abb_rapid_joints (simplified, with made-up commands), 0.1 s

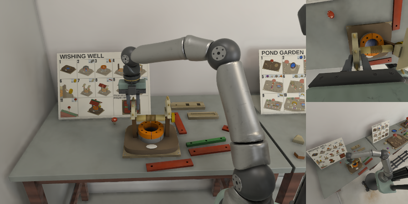R joints 50 31 46 84 -22 75 59, 555 -179 1094, -1 1 -100, -88 -48 0, 26. Torso joints 519. Camera 71 585 1611, 40 -78 -48, -89 -45 -1
MoveAbsJ [50.0,31.1,45.5,83.9,-21.9,74.8,58.6], v10, fine, tool0;
g_MoveTo 26.1;
Set_torso [519.0];

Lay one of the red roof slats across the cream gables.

MoveAbsJ [50.0,30.9,45.6,83.2,-21.6,75.7,58.4], v30, fine, tool0;
